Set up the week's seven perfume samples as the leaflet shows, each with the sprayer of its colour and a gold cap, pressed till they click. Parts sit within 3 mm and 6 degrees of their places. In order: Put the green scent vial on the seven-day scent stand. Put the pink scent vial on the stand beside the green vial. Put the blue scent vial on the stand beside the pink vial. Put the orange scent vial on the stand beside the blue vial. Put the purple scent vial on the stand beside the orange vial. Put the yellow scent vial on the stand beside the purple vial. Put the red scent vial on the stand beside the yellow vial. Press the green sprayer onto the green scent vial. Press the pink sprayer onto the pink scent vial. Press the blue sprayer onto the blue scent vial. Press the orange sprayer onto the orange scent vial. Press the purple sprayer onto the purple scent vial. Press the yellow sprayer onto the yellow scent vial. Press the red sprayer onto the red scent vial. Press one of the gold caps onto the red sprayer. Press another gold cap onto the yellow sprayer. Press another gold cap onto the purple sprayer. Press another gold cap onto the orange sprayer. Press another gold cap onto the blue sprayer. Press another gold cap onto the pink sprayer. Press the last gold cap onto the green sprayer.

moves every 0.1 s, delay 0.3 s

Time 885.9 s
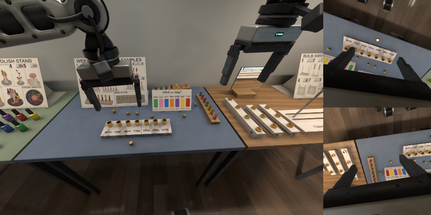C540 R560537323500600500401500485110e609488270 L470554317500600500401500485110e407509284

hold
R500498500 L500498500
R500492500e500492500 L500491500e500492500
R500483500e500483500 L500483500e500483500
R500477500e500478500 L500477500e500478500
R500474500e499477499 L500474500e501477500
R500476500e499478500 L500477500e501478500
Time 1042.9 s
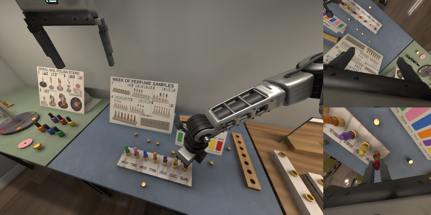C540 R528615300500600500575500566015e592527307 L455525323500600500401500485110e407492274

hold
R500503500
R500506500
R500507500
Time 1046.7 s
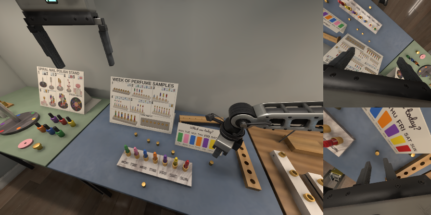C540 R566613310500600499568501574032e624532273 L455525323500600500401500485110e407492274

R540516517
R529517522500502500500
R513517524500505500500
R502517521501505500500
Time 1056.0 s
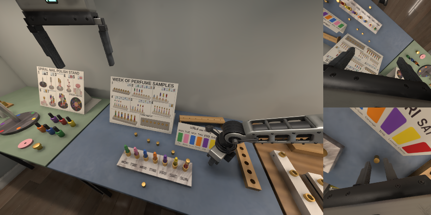C540 R562629308500600500580500559032e619538282 L455525323500600500401500485110e407492274

R499508500
R499515500
R500515500
R500511500
R500507500
R500505500
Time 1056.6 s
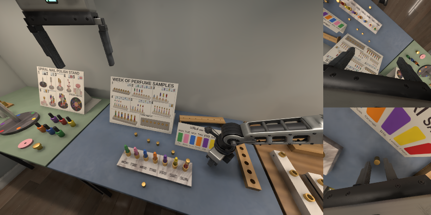C540 R562633307500600500581500559032e618540283 L455525323500600500401500485110e407492274

hold
hold
hold
R500499500500501500468
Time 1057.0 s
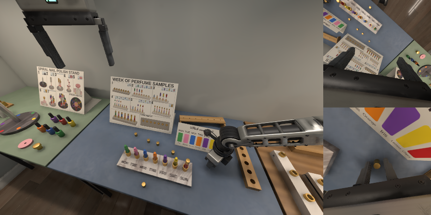C540 R562636308500600500580500559032e617541284 L455525323500600500401500485110e407492274

hold
R500500500
hold
R500493500
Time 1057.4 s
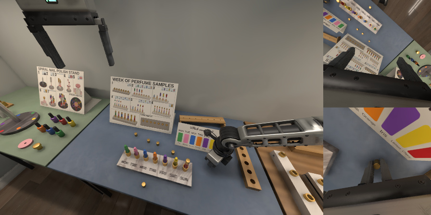C540 R562636308500600500581500559015e617541284 L455525323500600500401500485110e407492274

R500479500
R496470500
R490469501499501499500
R480470503499504499500e494488512
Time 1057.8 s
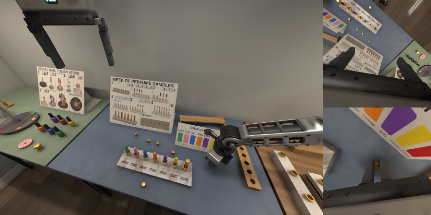C540 R562632308500600500581500559015e618540282 L455525323500600500401500485110e407492274

R469470503500507500500
R461470503500508500500
R459471503500509500500
R458473501500509500500
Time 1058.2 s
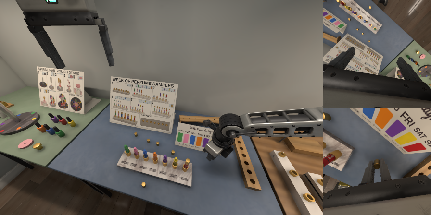C540 R553618309500600500584500554015e616535286 L455525323500600500401500485110e407492274

R456476497500509500500e466490530
R456482492500507500500e464491529
R458490488499505500500e461496526
R465497486499504501500
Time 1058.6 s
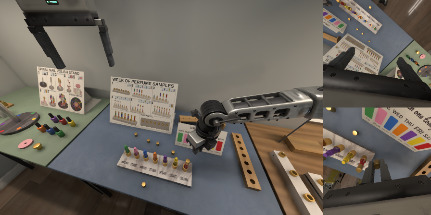C540 R534606309500600500591499542015e603532300 L455525323500600500401500485110e407492274

R475503488
R485505493
R494505497
R499504499
